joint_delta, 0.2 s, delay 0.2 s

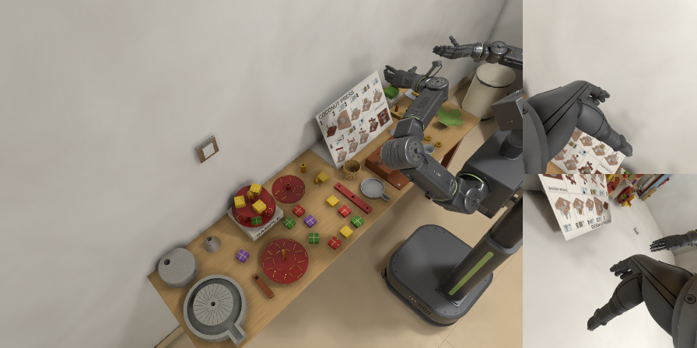R joints 48 99 -39 116 -5 13 3, 528 -362 1211, 99 -6 15, 8 99 -14, 81, tips 13 -10 103, 18 89 104, 3 90 105, -11 90 102, -24 88 86. L joints 141 31 -101 116 -118 68 -15, 507 -9 1314, 60 -73 -33, -77 -64 1, 81, tips 13 10 103, 18 -89 104, 3 -90 105, -11 -90 102, -24 -88 86. Torso joints 682. Base. Camera -44 1037 2257, 49 -31 -81, -66 -74 -11

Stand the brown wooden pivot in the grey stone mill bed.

R588387389417969263499500t500500500i500500500m500500500r500500500l500500500 B500500500
